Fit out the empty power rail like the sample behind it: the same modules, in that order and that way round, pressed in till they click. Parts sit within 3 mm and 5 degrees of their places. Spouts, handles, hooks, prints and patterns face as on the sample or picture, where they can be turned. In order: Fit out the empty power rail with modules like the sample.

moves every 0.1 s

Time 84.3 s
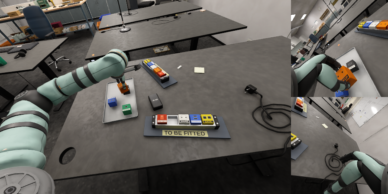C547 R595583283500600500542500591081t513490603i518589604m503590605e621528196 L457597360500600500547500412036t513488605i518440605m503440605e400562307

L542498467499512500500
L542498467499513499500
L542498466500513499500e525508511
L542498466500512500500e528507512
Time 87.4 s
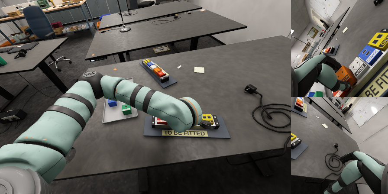C547 R595583283500600500542500591081t513490603i518589604m503590605e621528196 L513608319490599508491508401036t513488605i518440605m503440605e446560320

L502499495
L501500496498500498500
L499501499496500497500
L497502500495500497500
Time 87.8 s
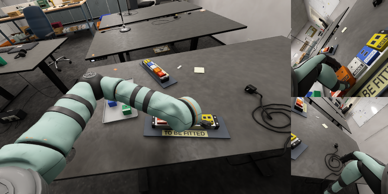C547 R595583283500600500542500591081t513490603i518589604m503590605e621528196 L514609318493600505491504400036t512488605i518440605m503439605e446561320

L497503501495500496500
L497503501496500496500
L497502501497500496500
L498502501
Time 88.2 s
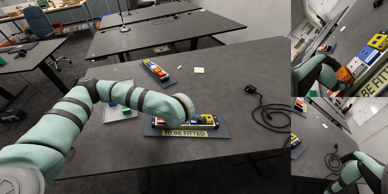C547 R595583283500600500542500591081t513490603i518589604m503590605e621528196 L513610319499600500491499400036t512488605i518440605m503439605e441564319

hold
L499501500499500500500
hold
Lt504469491i499520494m500511497
hold
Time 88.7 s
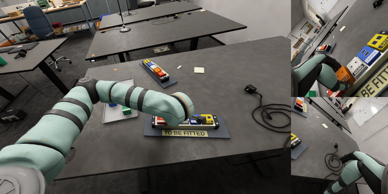C547 R595583283500600500542500591081t513490603i518589604m503590605e621528197 L513611319499600499491498400036t512488605i517440605m503440605e440565319

L499505500
L499509500
L499510500
L499509501
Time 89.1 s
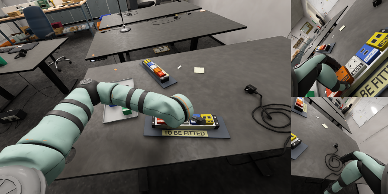C547 R595583283500600500542500591081t513490603i518589604m503590605e621528197 L513613319499600499491499400036t513488604i517440605m503440605e440567319

L499510501
L499512501
L499513501
L499513501
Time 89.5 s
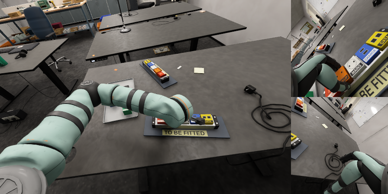C547 R595583284500600500542500591081t513490603i518589604m503590605e621529198 L514614321499600499491499400036t512490604i516442605m503441604e441568320

L499513501
hold
hold
L498506499
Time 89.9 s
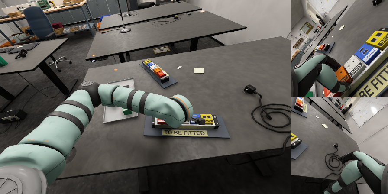C547 R595583284500600500542500591081t513490603i518589604m503590605e621529198 L514614321499600499491499400036t512490604i516443605m503442604e441568320

L498502498
L498500497
L497497497
hold
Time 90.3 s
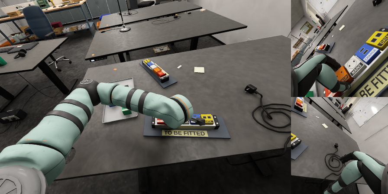C547 R595583283500600500542500591081t513490603i518589604m503590605e621528196 L513613319499600499491498400036t513489604i517441605m503441605e440567319

Lt503468492i500520494m501510497
hold
L499499498
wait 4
Lt501484498i500511497m500506498
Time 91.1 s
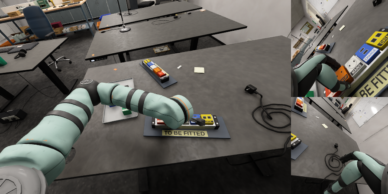C547 R595582283500600500542500591081t513490603i518589604m503590605e621528196 L513613319499600499491499400036t513489604i517441605m503440605e440567319

L499498498t500501500i500501500m500501500
Li500499500m500499500
Lt500501500i500498500m500498500
L499498498t500501500i500498500m500498500
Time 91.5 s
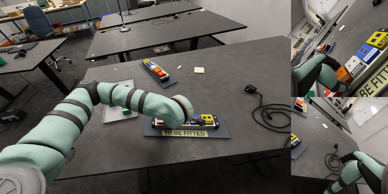C547 R595582283500600500542500591081t513490603i518589604m503590605e621528196 L513613319499600499491499400041t513491604i517438606m503438606e440566319

L499497499t500502500i500498500m500498500
L499495499t500504500i500492500m500492500
L499491499t500501500
L499485499t500499500i501495500m500495500
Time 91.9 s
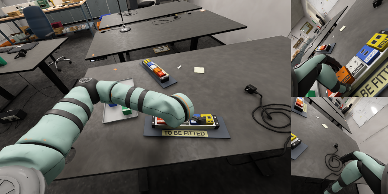C547 R595583283500600500542500591081t513490603i518589604m503590605e621528196 L513610319499600499491498400050t513493604i517431606m503431606e440565319

L498481499t500497500m500499499
L498486500
hold
hold
L500499499
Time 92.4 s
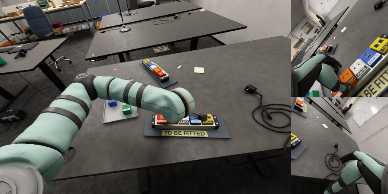C547 R595583283500600500542500591081t513490603i518589604m503590605e621528196 L513606319499600499491498400048t513491604i518431606m503431605e440561320

Lt500497500i500502499m500502500
Lt500492500i500507499m500508500
Lt500488500i500512500m500512500
Lt500495500i500506500m500506500
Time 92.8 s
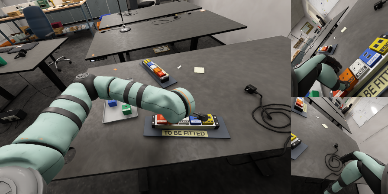C547 R595583283500600500542500591081t513490603i518589604m503590605e621528196 L513606319499600499491498400035t513485605i518437605m503437605e441561320

Lt500493499i500505500
Lt500499500m500502500
Lt500497500i500504500m500504500
Lt500501500i500501500m500501500
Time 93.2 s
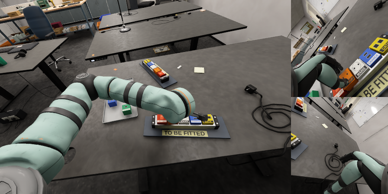C547 R595583283500600500542500591081t513490603i518589604m503590605e621528196 L513606319499600499491498400025t513480604i518442605m503442605e441561320

Lt501488497i500508498m500504499
Lt500499500i500501500m500501500
Lt500493498i500504499m500503499
Lt501486496i499509498m500506499
